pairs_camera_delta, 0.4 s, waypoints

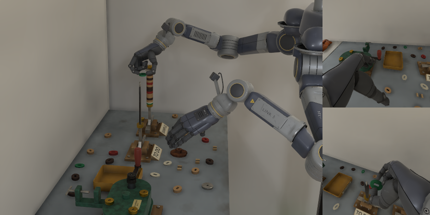R -73 -121 1693, -6 98 -18, -100 -5 9, 13, tips 17 26 108, 18 65 108, 6 44 66, -10 41 59, -21 41 53. L 78 90 1396, -20 65 73, 92 -12 36, 96, tips 15 12 123, 21 -106 124, 4 -106 125, -13 -107 122, -28 -104 102. Base. Camera 782, 1 -94 -34

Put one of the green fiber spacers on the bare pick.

R: position x=-10 y=+16 z=-26 rotation rx=+0.5 ry=-1.4 rz=-0.7 grip=-13 thumb thumb_x=+0 thumb_y=+2 thumb_z=-2 index index_x=+1 index_y=-5 index_z=-2 middle middle_x=+0 middle_y=+0 middle_z=+0 ring ring_x=+0 ring_y=+0 ring_z=+0 little little_x=+0 little_y=+0 little_z=+0 | L: position x=+0 y=+0 z=+0 middle middle_x=+0 middle_y=+0 middle_z=+0 | base forward=+0 left=+0 turn_left=+0.0
